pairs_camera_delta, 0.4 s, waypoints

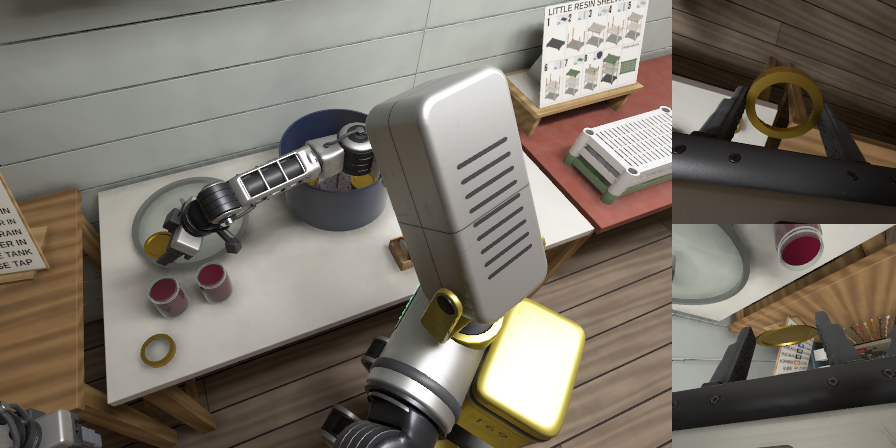R -349 44 830, -68 39 62, -6 81 -58, 64. L -418 358 613, -1 58 81, -90 35 -27, 73. Base. Camera 931, 2 -58 -81

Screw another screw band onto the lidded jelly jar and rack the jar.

R: position x=-25 y=+70 z=+38 rotation rx=-0.1 ry=+0.6 rz=+0.7 grip=-4 | L: position x=+0 y=+0 z=+0 grip=-10 | base forward=+0 left=+0 turn_left=+0.0
